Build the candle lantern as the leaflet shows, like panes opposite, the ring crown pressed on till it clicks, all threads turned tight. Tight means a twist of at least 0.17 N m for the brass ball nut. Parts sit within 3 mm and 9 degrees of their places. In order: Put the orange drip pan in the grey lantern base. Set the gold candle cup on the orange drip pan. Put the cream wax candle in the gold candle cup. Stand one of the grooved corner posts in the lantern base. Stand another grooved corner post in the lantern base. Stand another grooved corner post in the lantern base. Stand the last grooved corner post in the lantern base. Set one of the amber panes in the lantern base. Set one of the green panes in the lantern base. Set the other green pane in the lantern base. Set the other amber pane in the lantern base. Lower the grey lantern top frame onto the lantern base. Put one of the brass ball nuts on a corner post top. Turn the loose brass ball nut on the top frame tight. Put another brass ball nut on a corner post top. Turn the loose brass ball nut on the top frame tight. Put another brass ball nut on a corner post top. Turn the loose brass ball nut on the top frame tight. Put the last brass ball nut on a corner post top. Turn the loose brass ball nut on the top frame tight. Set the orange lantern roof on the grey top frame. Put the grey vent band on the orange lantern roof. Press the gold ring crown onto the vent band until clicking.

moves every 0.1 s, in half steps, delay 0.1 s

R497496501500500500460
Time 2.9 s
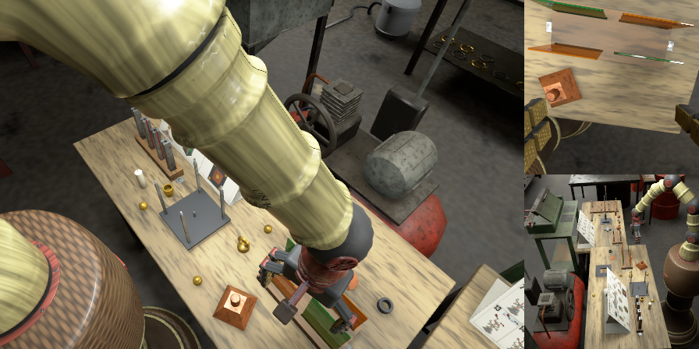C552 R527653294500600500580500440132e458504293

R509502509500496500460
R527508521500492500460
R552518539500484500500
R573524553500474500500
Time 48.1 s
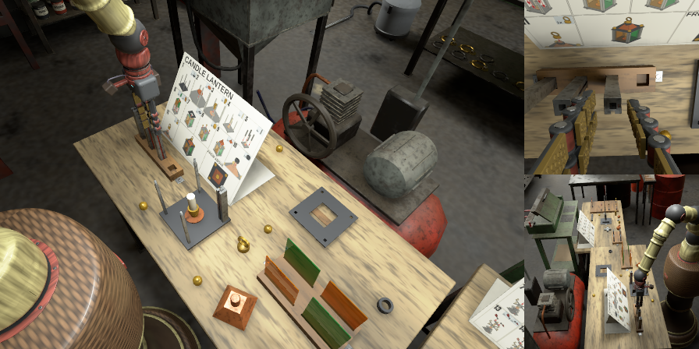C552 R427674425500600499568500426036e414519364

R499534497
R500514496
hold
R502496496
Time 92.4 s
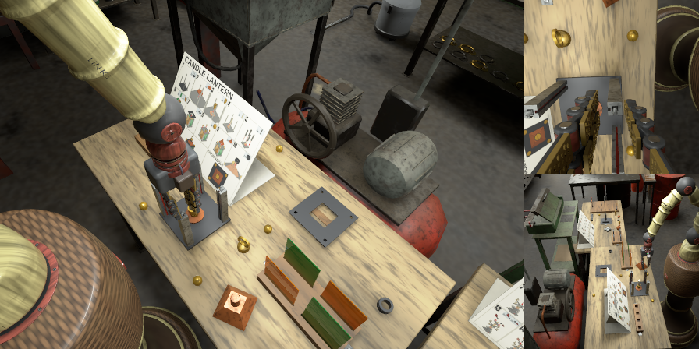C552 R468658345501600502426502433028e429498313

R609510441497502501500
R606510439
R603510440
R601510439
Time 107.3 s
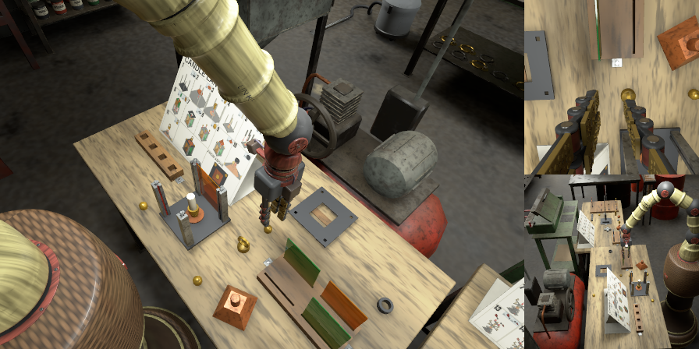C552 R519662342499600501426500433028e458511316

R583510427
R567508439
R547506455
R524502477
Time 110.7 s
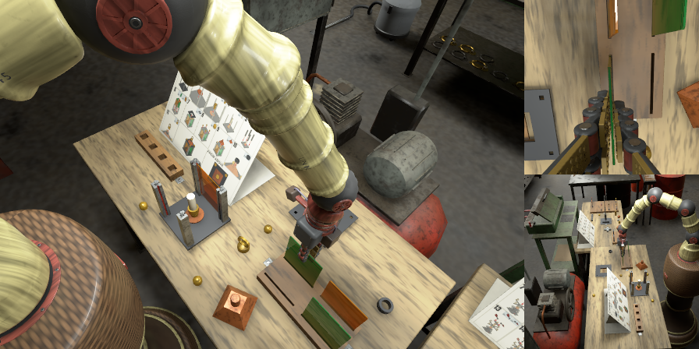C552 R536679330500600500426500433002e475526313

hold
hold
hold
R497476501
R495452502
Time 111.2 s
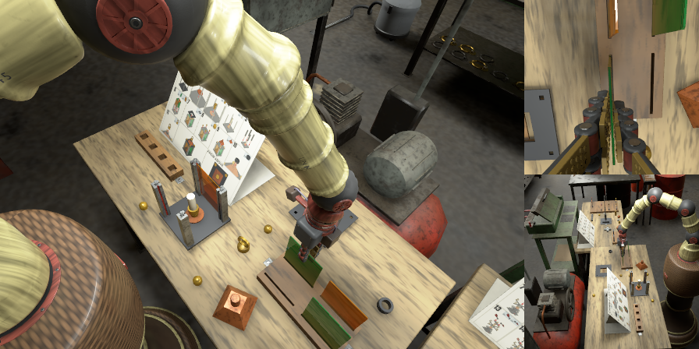C552 R536678330500600500426500433002e474525313

R485424508500494500500
R466414513500486500500
R446416525500472500500
R427426534500460500500
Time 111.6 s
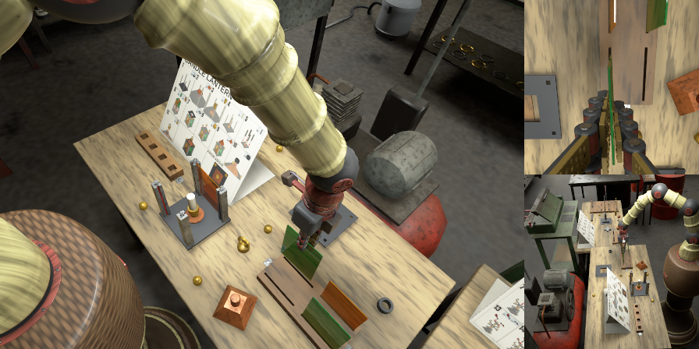C552 R530663333501600500433501426002e464514312

R417434537499448502500
R415438540499440502500
R413442539501434503500
R413442539501428503500
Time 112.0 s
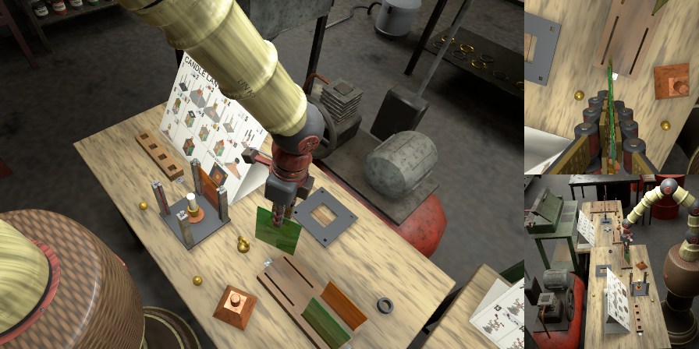C552 R514651341501600500467500406002e448504313

R413442539501426503500
R412442541500424500500
R412442541500426500500
R412442541499428502500
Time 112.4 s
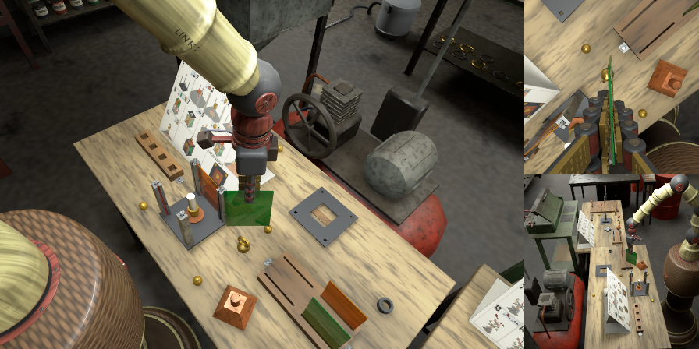C552 R496640349502600500518499402002e432496312

R413444539501432503500
R413450539501436503500
R413472539501446503500
R421496537501456503500
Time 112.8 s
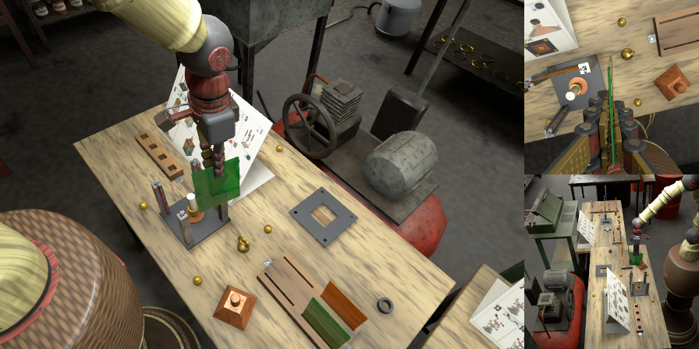C552 R479631357502600500558499418002e419491308

R447522522501472503500
R478534511
R496526500
hold
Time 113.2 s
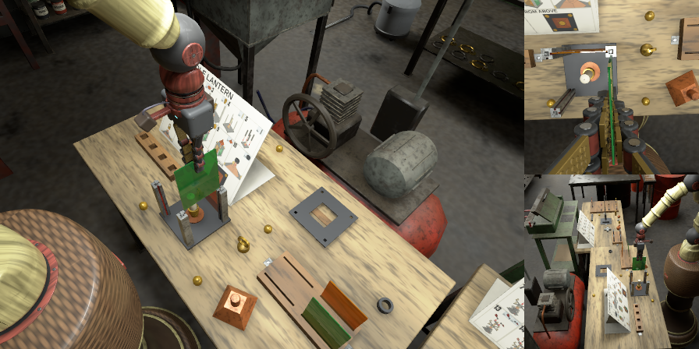C552 R472636361500600500567499426002e419492311

R500496496500500500500
hold
hold
R500500500
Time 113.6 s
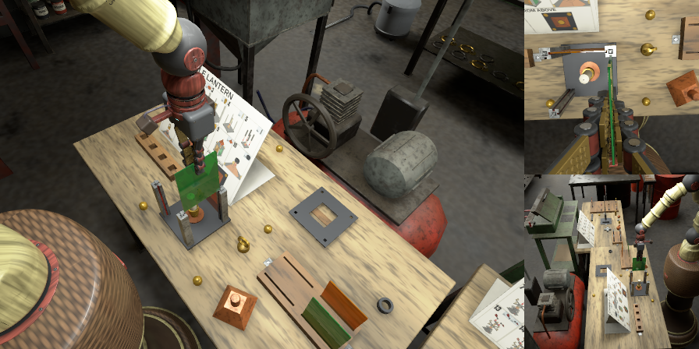C552 R472636361500600500567499426002e419492311

R499502497502500501500
R498506495
R499506493
R500506496
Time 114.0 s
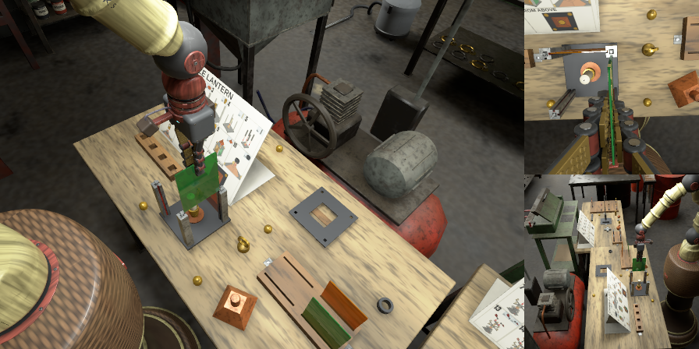C552 R472638360500600500567500426002e419492311

R499506497
R499506497
R499506497
R499506497
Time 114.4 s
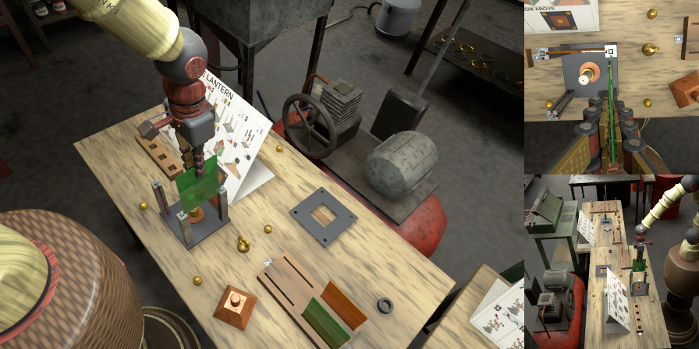C552 R472640360500600500567500426002e421493312

R499508497
hold
R499500497
hold
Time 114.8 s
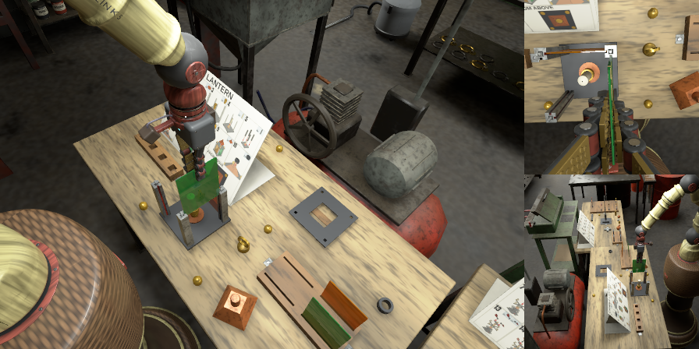C552 R472641360500600500567500426002e421493313

hold
hold
hold
R502496496
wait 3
R499520497
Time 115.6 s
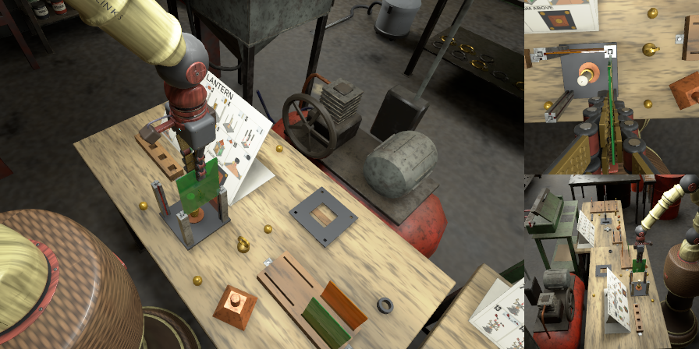C552 R472641360500600500567500426002e421493313

R499546497
R499574497
R501586498
R499596497
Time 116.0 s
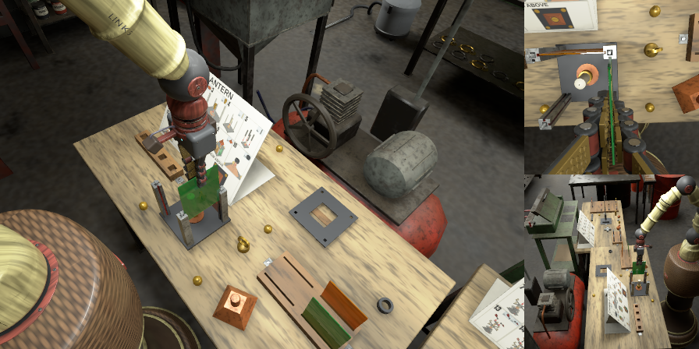C552 R472652360500600500567500426002e429499320

R499594497500500500500
R499582497
R499564497
R499540497
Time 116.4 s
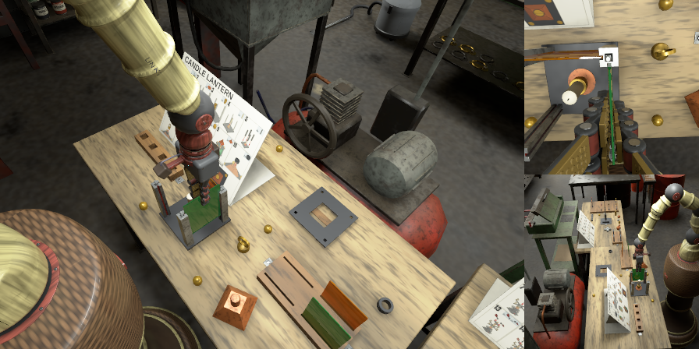C552 R472671360499600500567500426002e439509329

R497522496
R499508497
hold
hold
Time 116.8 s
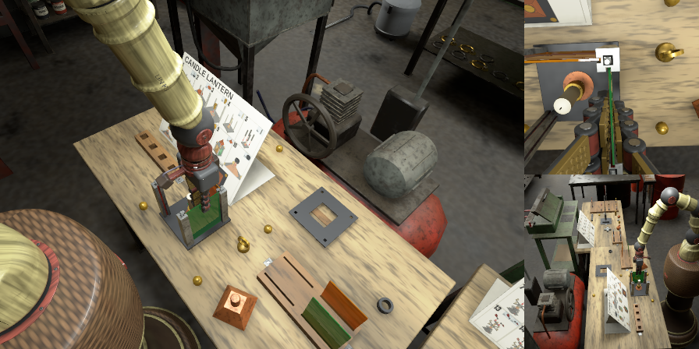C552 R472676360500600500567500426002e441511331

R499498497500500500510
R499498497500500500508
hold
hold
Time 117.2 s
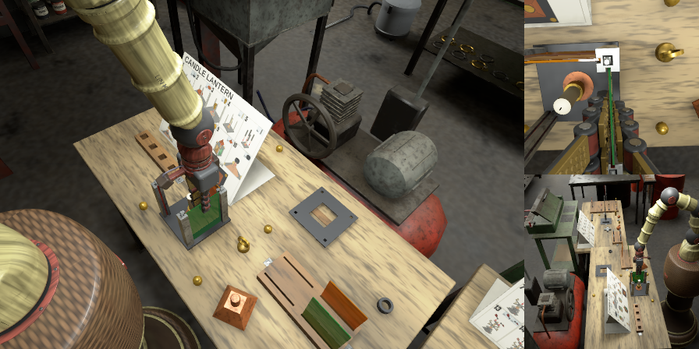C552 R472676360500600500567500426010e441511331

hold
hold
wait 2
R501474498
R502448496502500501514
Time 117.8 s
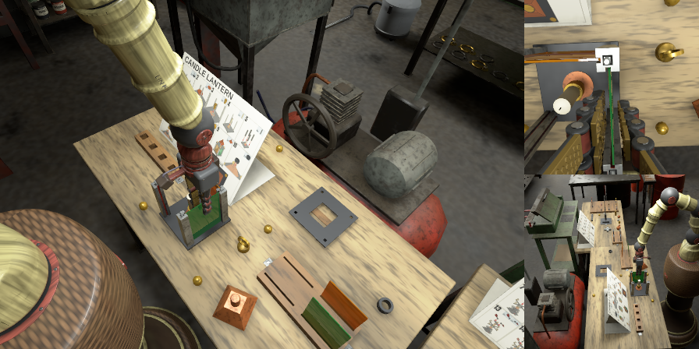C552 R472675360499600500567500426014e440511330

R514426487502504501500
R525424470500510500500
R552446453500522500500
R571478436499534502500
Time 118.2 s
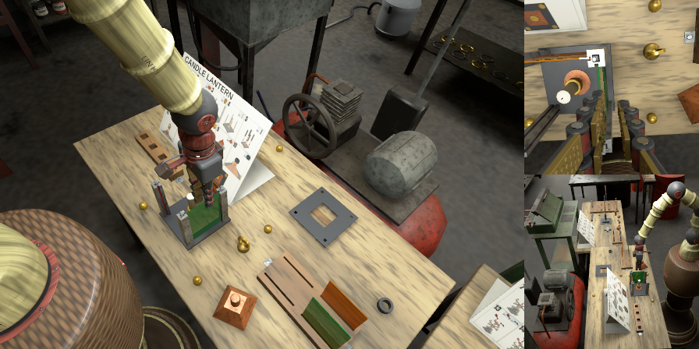C552 R477661355500600501562501421018e435503321

R586500426499544502500
R587504424498550499500
R585502423498554499500
R580500423498558499500
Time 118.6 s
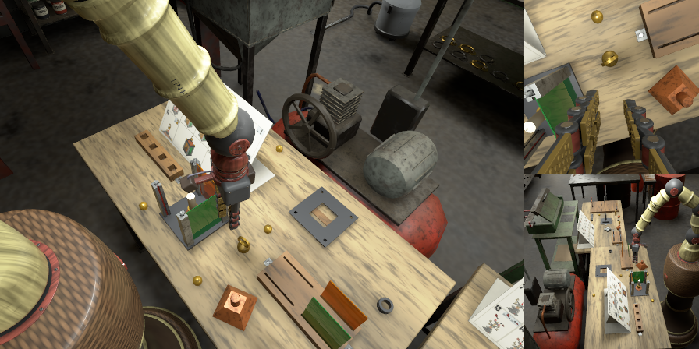C552 R495662341499600501533502406028e444505314

R582500424498562499500
R584502425496562498500
R584502425496564498500
R584502425496564498500
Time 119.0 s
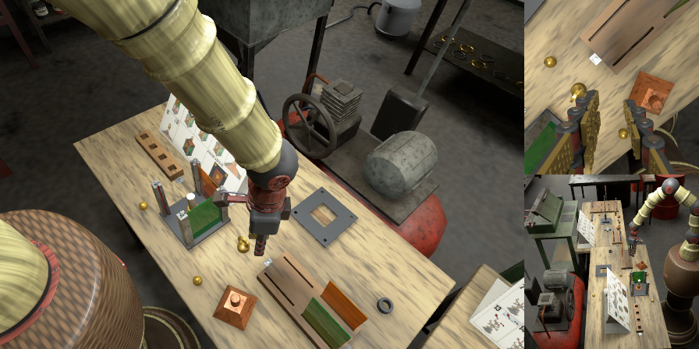C552 R512662325499600501490501400028e454508307

R584502425498562499500
R584502425498560499500
R581502426498558499500
R581502426496554498500
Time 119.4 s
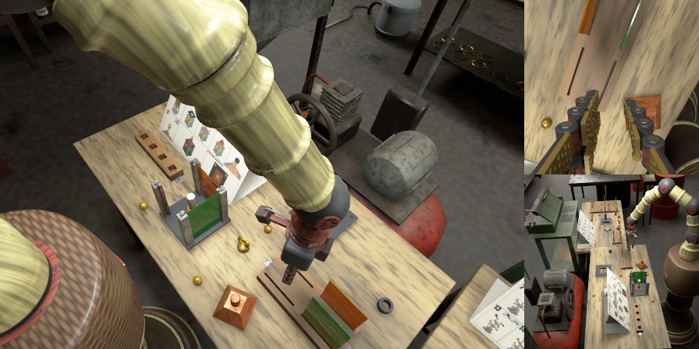C552 R529663310499600501450500413028e464513300

R580500427496546498500
R576502432499538497500
R562500445499528497500
R542500459498518499500
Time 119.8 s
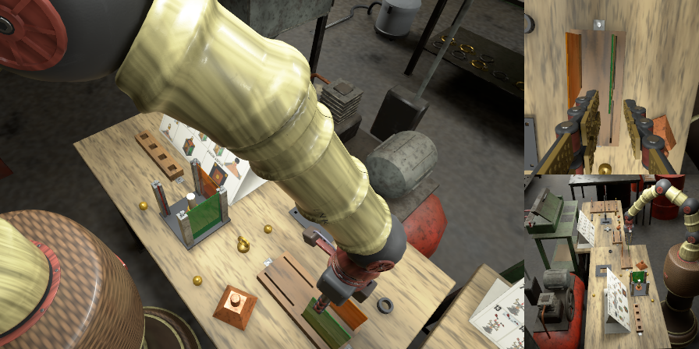C552 R544664296499600501428500430028e472518293

R520496479498510499500
hold
R497496501499500497500
hold
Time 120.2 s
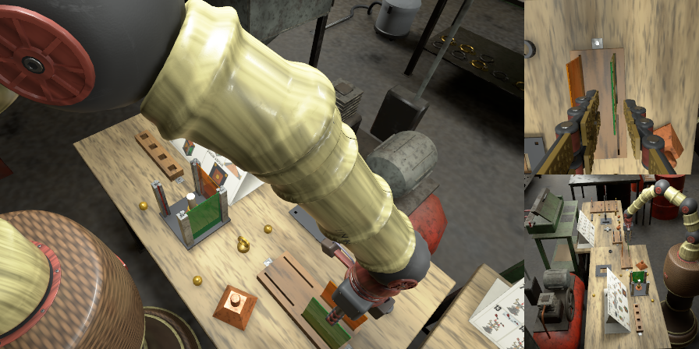C552 R547664294500600501425500433028e474520292

hold
R493514496
R489534494
R487554495
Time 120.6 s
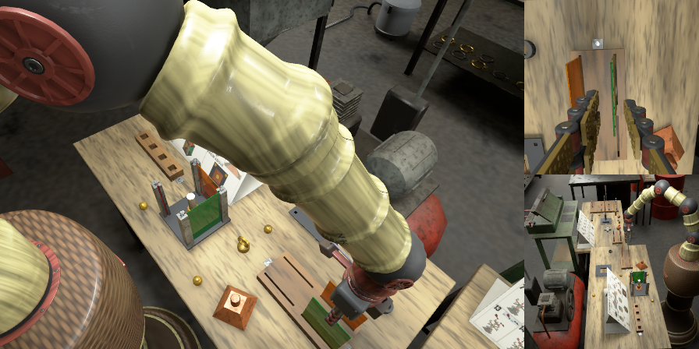C552 R546668293500600500426500433028e475521292

R492558498
R494550499
R497534501
R497514501
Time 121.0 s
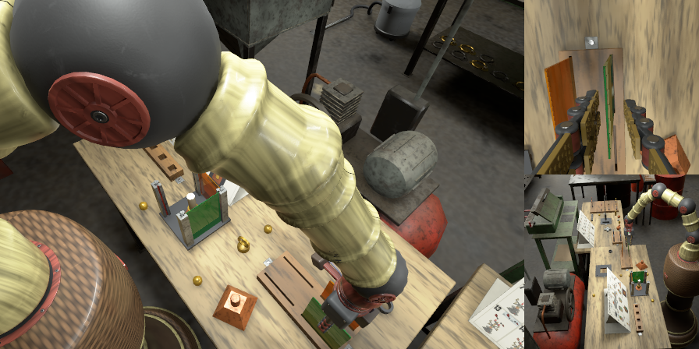C552 R546678293500600500426500433028e479527292

hold
hold
R498496499500500500472
hold
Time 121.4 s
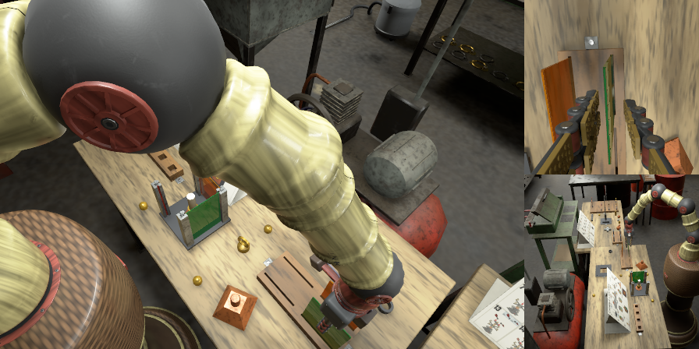C552 R546679293500600500426500433028e480528292

hold
hold
hold
hold
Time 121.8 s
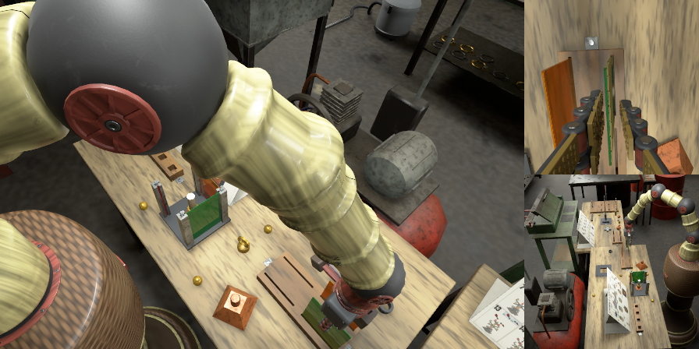C552 R546679293500600500426500433010e480528292

hold
hold
hold
hold
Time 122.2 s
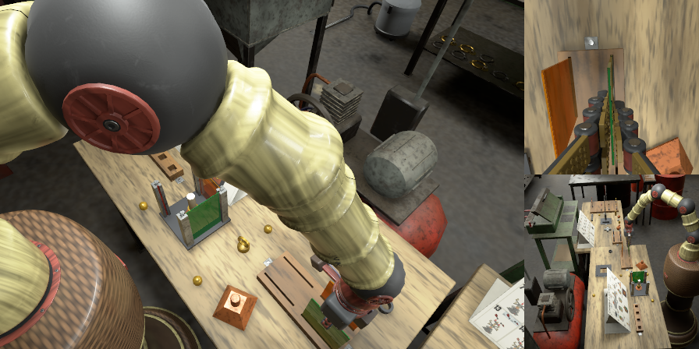C552 R546679293500600500426500433002e480528292

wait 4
R495496502
hold
hold
hold
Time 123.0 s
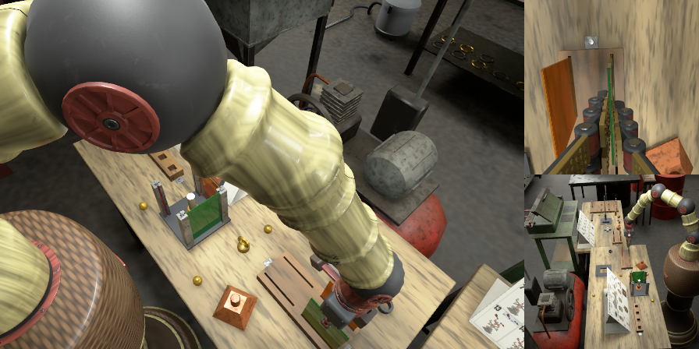C552 R546679293500600500426500433002e480528292

R497472501
R495448502
R481422515500494500500
R462416532500490500500
